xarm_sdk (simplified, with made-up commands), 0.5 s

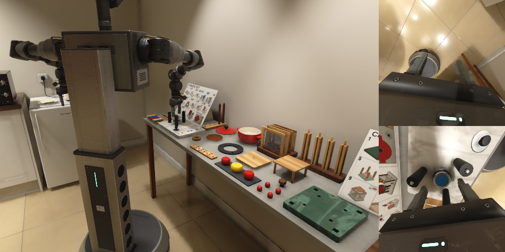R 561 -183 105, 1 -1 -100, -97 24 -1, 74. L 342 560 192, 0 0 -100, 96 -28 0, 68. Base. Camera -1002 -681 587, 91 23 -33, 25 -97 0
right.set_servo_cartesian([561.2, -183.2, 104.8, -179.5, -0.2, -103.7])
right.set_gripper_position(575)
left.set_servo_cartesian([341.5, 559.9, 192.1, 179.9, 0.0, 73.7])
left.set_gripper_position(529)
base.move(0.0, 0.0, 0.0)

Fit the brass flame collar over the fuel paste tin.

right.set_servo_cartesian([505.3, -237.8, 151.5, -179.6, -0.2, -103.7])
left.set_servo_cartesian([341.4, 559.7, 192.3, 179.9, 0.0, 73.6])
